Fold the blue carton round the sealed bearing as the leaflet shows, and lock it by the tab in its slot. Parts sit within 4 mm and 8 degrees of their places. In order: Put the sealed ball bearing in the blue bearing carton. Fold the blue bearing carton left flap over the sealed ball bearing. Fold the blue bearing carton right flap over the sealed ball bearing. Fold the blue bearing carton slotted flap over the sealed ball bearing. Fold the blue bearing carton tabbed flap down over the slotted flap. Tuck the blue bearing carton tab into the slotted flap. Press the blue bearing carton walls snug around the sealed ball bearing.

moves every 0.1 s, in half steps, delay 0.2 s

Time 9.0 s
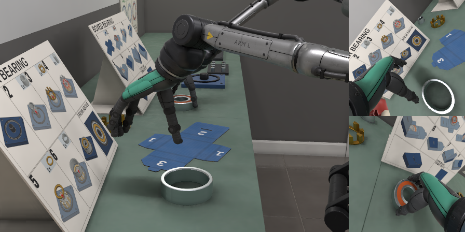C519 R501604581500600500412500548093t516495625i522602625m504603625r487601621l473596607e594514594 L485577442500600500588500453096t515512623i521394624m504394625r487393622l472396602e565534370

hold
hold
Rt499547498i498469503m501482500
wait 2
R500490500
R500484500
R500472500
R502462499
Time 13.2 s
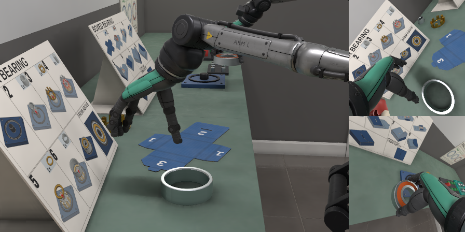C519 R547578620500600500418500557092t514494624i521600626m504602626r487600622l473596607e653528610 L485577442500600500588500453096t515512623i521394624m504394625r487393622l472396602e565534370

R526504458502484499500e520600490
R517502440500478500500e508598486
R509500405499468498500t502546499i498471503m500483500e496562490
R501494391501462497500e490522499
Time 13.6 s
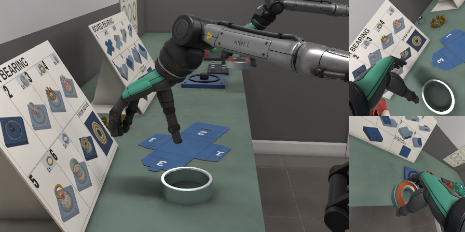C519 R553580612499600500412499547092t514494624i521600626m504602626r487600622l473596607e658549608 L485577442500600500588500453096t515512623i521394624m504394625r487393622l472396602e565534370

R496488411502470499500e486502504
R495484447500480500500e485502502
R496488467500488500500e489508502
R497492480500492500500
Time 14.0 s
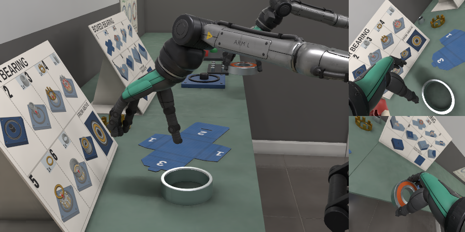C519 R552580595500600500404500529092t516494624i521601626m504602626r487599622l473596607e656553607 L485577442500600500588500453096t515512623i521394624m504394625r487393622l472396602e565534370

R499494487
R500492493500498500500
Rt499546499m501484500
R502492499
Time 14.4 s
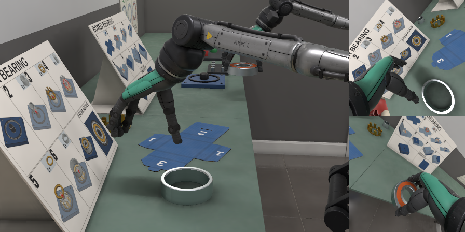C519 R551580591500600500403500524092t516494624i521601626m504602626r487599622l473596607e655553608 L485577442500600500588500453096t515512623i521394624m504394625r487393622l472396602e565534370

hold
hold
R497494492
R491496482500502500500
